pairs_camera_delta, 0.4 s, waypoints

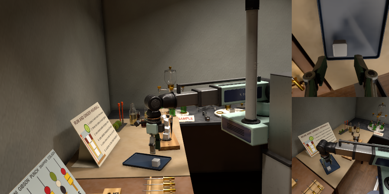R 45 249 1410, 5 98 20, 44 -20 88, 49. Base. Camera 614, -6 -98 -20

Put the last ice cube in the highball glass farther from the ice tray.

position x=+3 y=+54 z=+10 rotation rx=+0.2 ry=+2.4 rz=+0.5 | base forward=+0 left=+0 turn_left=+0.0
